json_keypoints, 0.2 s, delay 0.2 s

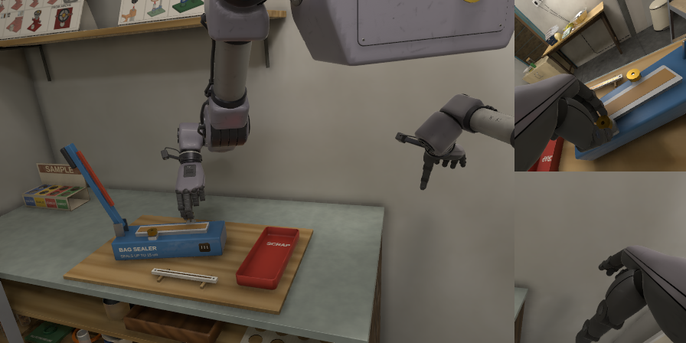R 304 -285 172, 33 -8 -94, 55 -79 26, 96, tips 15 -12 123, 26 105 124, 5 106 125, -16 106 122, -40 102 103. L 440 373 110, 0 0 -100, 98 -18 0, 19, tips 16 -30 124, 22 -64 125, 5 -63 125, -12 -43 56, -28 -40 51. Base. Camera -562 318 570, 93 -14 -34, -18 -98 -9
{"right": {"points": [264.7, -275.4, 284.9, 272.4, -238.6, 157.0, 336.2, -330.7, 187.0], "thumb": [15.0, -12.1, 123.1], "index": [25.9, 105.4, 124.4], "middle": [5.0, 106.3, 125.3], "ring": [-16.1, 106.2, 121.7], "little": [-39.7, 102.0, 103.2]}, "left": {"points": [440.4, 372.4, 230.4, 459.5, 369.2, 110.4, 421.4, 376.3, 110.4], "thumb": [16.5, -29.6, 124.0], "index": [22.0, -63.9, 125.3], "middle": [5.0, -62.8, 124.6], "ring": [-11.8, -42.8, 56.1], "little": [-27.8, -40.4, 51.1]}, "base": [0.0, 0.0, 0.000]}

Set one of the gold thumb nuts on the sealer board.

{"right": {"points": [264.7, -275.4, 285.0, 272.4, -238.6, 157.1, 336.2, -330.7, 187.1]}, "left": {"points": [440.9, 373.2, 245.7, 450.9, 366.2, 125.7, 431.3, 380.0, 125.7], "thumb": [17.4, -46.6, 119.0], "index": [21.0, -54.2, 122.4], "middle": [5.0, -56.8, 122.6], "ring": [-11.7, -42.8, 56.0], "little": [-27.6, -40.5, 51.1]}, "base": [0.0, 0.2, 0.000]}
